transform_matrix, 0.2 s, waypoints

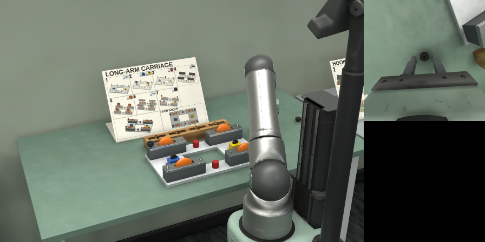R -297 -549 33, 0 0 -100, 87 -50 0, 42. Base. Camera 704 950 959, -35 -82 -45, -92 40 -3
matrix: 0.500 0.866 0.002 -0.297 0.866 -0.500 0.001 -0.549 0.002 0.001 -1.000 0.033; gripper: 0.042
base: 0.000 0.000 0.000

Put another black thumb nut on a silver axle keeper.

matrix: 0.501 0.866 0.001 -0.296 0.866 -0.501 0.001 -0.549 0.001 0.001 -1.000 0.022
